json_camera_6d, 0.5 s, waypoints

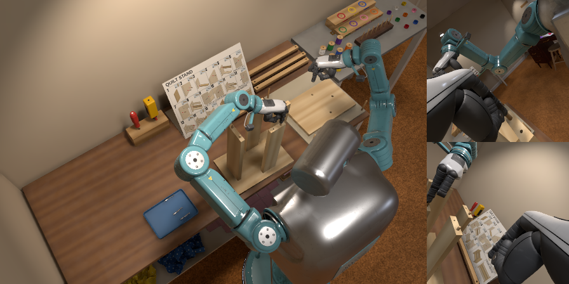R 380 -238 1463, -29 50 82, -92 -38 -9, 0, tips 21 44 80, 17 47 124, 6 43 75. L 247 -79 1428, 36 46 81, -89 42 15, 0, tips 21 -44 81, 17 -48 124, 6 -43 74. Base. Camera 2397, -2 -51 -86
{"right": {"position": [0.380, -0.238, 1.463], "rotation": [-0.270, 0.778, -0.568, -0.919, -0.384, -0.090], "gripper": 0.000, "thumb": [0.021, 0.044, 0.080], "index": [0.017, 0.047, 0.124], "middle": [0.006, 0.043, 0.075]}, "left": {"position": [0.247, -0.079, 1.428], "rotation": [0.272, 0.779, -0.566, -0.893, 0.423, 0.153], "gripper": 0.000, "thumb": [0.021, -0.044, 0.081], "index": [0.017, -0.048, 0.124], "middle": [0.006, -0.043, 0.074]}, "base": [0.000, 0.000, 0.000]}

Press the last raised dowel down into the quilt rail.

{"right": {"position": [0.379, -0.239, 1.465], "rotation": [-0.270, 0.777, -0.568, -0.919, -0.384, -0.089], "gripper": 0.000, "thumb": [0.021, 0.044, 0.080], "index": [0.017, 0.047, 0.124], "middle": [0.006, 0.044, 0.075]}, "left": {"position": [0.248, -0.068, 1.447], "rotation": [0.262, 0.780, -0.567, -0.897, 0.415, 0.156], "gripper": 0.000, "thumb": [0.022, -0.044, 0.080], "index": [0.017, -0.048, 0.125], "middle": [0.006, -0.043, 0.074]}, "base": [0.000, 0.000, 0.000]}
